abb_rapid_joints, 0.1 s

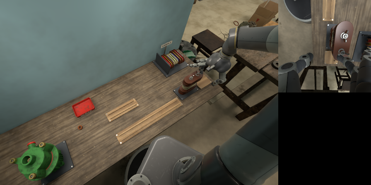R joints 17 32 29 99 -36 62 -57, 617 52 207, 1 0 -100, 49 87 0, 77, tips 0 -49 176, 30 122 160, 0 51 178, -30 124 158. Torso joints 793. Base. Head 29 60. Camera -1 188 846, 44 24 -87, 49 -87 0
MoveAbsJ [17.1,32.3,29.5,99.2,-36.2,62.1,-57.1], vmax, fine, tool0;
g_MoveTo 76.6;
Set_thumb [0.0,-48.9,175.7];
Set_index [30.3,121.7,159.7];
Set_middle [0.0,51.1,178.3];
Set_ring [-30.3,123.5,158.1];
Set_torso [793.4];
Set_base [0.0,0.0,0.0];
Set_head [29.1,60.1];

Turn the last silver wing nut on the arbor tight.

MoveAbsJ [17.1,30.8,30.8,102.5,-35.8,60.9,-55.3], vmax, fine, tool0;
g_MoveTo 69.8;
Set_thumb [0.0,-49.4,176.1];
Set_index [30.3,125.9,155.5];
Set_middle [0.0,43.6,177.2];
Set_ring [-30.3,125.0,157.4];
